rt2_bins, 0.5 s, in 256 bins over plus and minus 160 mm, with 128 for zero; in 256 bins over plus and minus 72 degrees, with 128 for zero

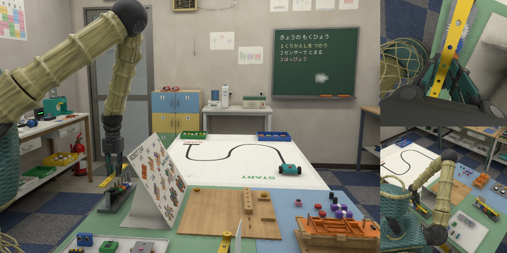R 552 -45 866, 0 0 -100, 68 -73 0, 23. Base. Camera -64 -1298 1309, 63 76 -18, 77 -64 -1

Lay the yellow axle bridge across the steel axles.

0 135 119 120 128 128 128 255 128 128 128
